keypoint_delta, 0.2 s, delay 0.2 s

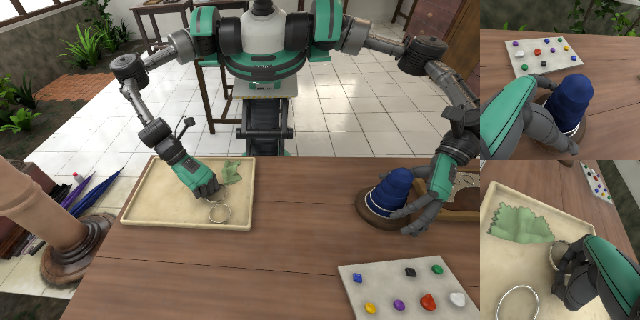R -143 513 395, -1 100 0, 86 1 -51, 0, tips 18 38 105, 19 53 107, 7 44 68, -10 40 61, -21 40 55. L 321 461 316, -70 69 19, 12 -15 98, 96, tips 12 7 124, 21 -101 125, 4 -132 118, -16 -134 108, -35 -119 91. Base. Camera 515, -6 70 71, 100 9 0

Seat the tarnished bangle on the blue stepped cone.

R500500500500500500500500500t500503499i501497499m500500497r500501497l500501498 L500499500t500500500i500500500m500500500r500500500l500500499 B500500500
